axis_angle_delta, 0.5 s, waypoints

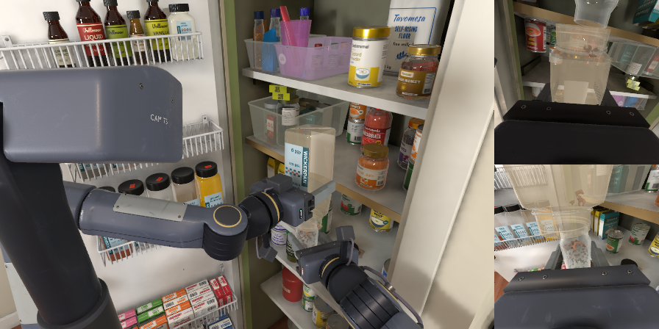R 358 -204 1187, 89 43 -17, 44 -90 -1, 48. L 358 -215 1330, 77 -63 -2, 63 77 -10, 69. Camera -168 -178 1648, 87 16 -47, 15 -99 -4

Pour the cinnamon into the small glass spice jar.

right position: 0.0 0.0 0.0; gripper: 4.3
left position: -0.9 -0.1 0.0; rotation: 0.04 -1.00 0.00 5.0; gripper: 6.0
